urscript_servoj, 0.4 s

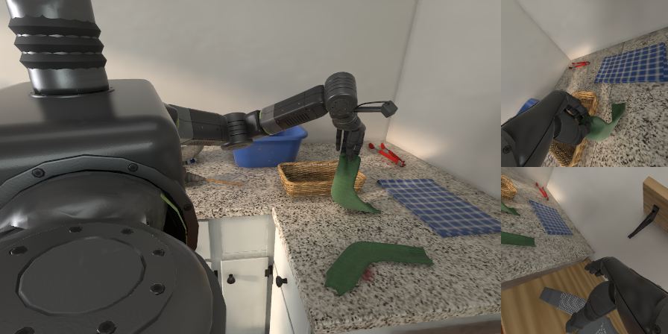R joints 75 67 -69 110 -116 56 -149, 518 -279 192, 17 5 -98, 94 28 18, 96, tips 15 -12 123, 21 106 124, 4 106 125, -13 107 122, -28 104 102. L joints 68 31 -52 95 29 -105 67, 576 215 200, 7 4 -100, -87 -49 -8, 1, tips 16 -42 121, 21 -58 124, 4 -58 124, -12 -57 122, -28 -58 109. Torso joints 379. Base. Camera 51 -302 471, 35 84 -41, 92 -38 1
servoj([1.3025, 1.1649, -1.2034, 1.9218, -2.0185, 0.9817, -2.6083]) # right
rq_move(0) # right
set_thumb([0.015, -0.012, 0.123]) # right
set_index([0.021, 0.106, 0.124]) # right
set_middle([0.004, 0.106, 0.125]) # right
set_ring([-0.013, 0.107, 0.122]) # right
set_little([-0.028, 0.104, 0.102]) # right
servoj([1.1901, 0.5415, -0.9109, 1.6531, 0.5023, -1.8284, 1.1718]) # left
rq_move(253) # left
set_thumb([0.016, -0.042, 0.121]) # left
set_index([0.021, -0.058, 0.124]) # left
set_middle([0.004, -0.058, 0.124]) # left
set_ring([-0.012, -0.057, 0.122]) # left
set_little([-0.028, -0.058, 0.109]) # left
set_torso([0.379])
set_base([0.000, 0.000, 0.0000])

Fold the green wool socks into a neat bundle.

servoj([1.3689, 0.4514, -0.8848, 1.4699, 0.5191, -1.8208, 1.0243]) # left
rq_move(255) # left
set_thumb([0.016, -0.047, 0.120]) # left
set_index([0.020, -0.053, 0.123]) # left
set_middle([0.004, -0.056, 0.124]) # left
set_ring([-0.012, -0.055, 0.122]) # left
set_little([-0.028, -0.057, 0.109]) # left
set_base([0.000, 0.000, 0.0001])
